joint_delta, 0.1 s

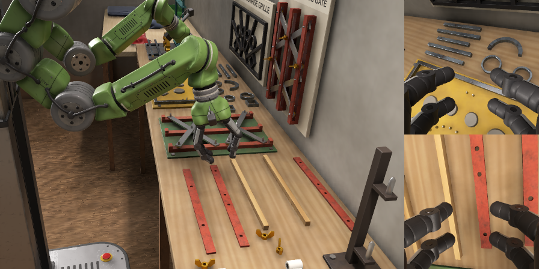R joints 12 -35 67 90 125 134 -52, 436 -294 947, 24 -14 -96, -95 18 -26, 38, tips 19 -27 147, 18 27 146, -18 27 146, -18 -27 146. L joints 10 -31 62 95 131 95 -122, 532 361 1040, 62 45 -64, 32 -89 -31, 36, tips 18 26 147, 18 -26 147, -18 -26 147, -18 26 146. Torso joints 737. Base. Camera 131 -1098 1447, 27 84 -46, 96 -28 5

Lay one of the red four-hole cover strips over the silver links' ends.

R588576552317481572337501t500500500i500501500m500500500r500500500 L500500500500499500500501i500500500m500500500r500499500 B500500500
